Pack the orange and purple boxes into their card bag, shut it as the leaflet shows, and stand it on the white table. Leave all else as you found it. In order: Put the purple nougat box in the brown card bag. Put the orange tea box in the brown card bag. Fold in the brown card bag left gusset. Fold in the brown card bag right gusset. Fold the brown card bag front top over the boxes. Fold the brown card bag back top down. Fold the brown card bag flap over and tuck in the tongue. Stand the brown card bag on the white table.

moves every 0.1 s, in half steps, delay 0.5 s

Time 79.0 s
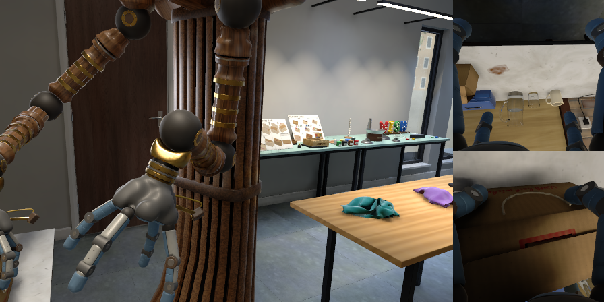C511 R355615422505595468467471410146t500414680i581498679m498579680r422500680e339516543 L457577379462588473590528467195t500610679i610500679m500390679r390500679e501548496

Rt500498500i502501500m501502500r498499500
Rt500497500i503501500m501503500r497499500
Rt500494500i508502500m502510500r490499500
Rt500497499m502511499r490500499
Rt500500499i505501499m502507499r493500499
Ri501501499
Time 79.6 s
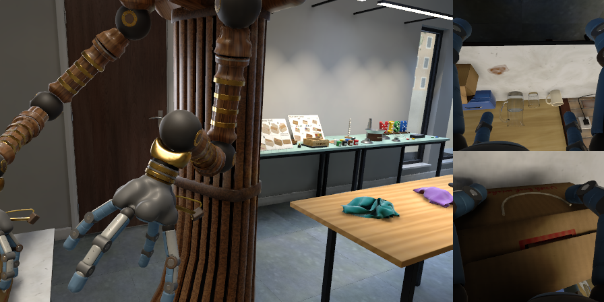C511 R355615422505594468467471410149t500412680i583497679m497580680r420500680e339516544 L457577379462588473590528467195t500610679i610500679m500390679r390500679e501548495

hold
Rt500501500i500501500
R502488501t500498500i503500500m500503500r497500500
R502470501
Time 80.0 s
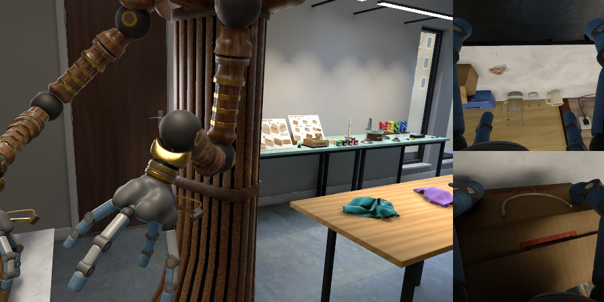C511 R356616423505594467467471410162t500407679i589499680m499588680r412500680e340516544 L457577379462588473590528467195t500610679i610500679m500390679r390500679e501548495

R500444500t500495500i505500500m500505500r495500500e478476501
R502414501e468466503
R503396503t500496500i504500500m500504500r496500500e466462506
R506392505t500497500i504500500m500504500r496500500e469464505
R525400512498498504500t500497500i504500500m500504500e476472509
